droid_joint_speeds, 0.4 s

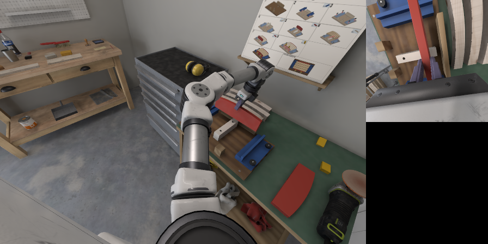R joints -25 100 99 62 88 90 82, 909 -19 183, 8 18 -98, 88 -47 -1, 18. Torso joints 668. Base. Head 22 45. Camera 246 31 662, 66 27 -71, 37 -93 0

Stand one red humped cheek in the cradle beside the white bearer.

[0.40, -0.13, 0.06, -0.68, 0.05, -0.04, 0.27, 1.00, 0.000, 0.000, 0.000, 0.000, 0.00, 0.00]
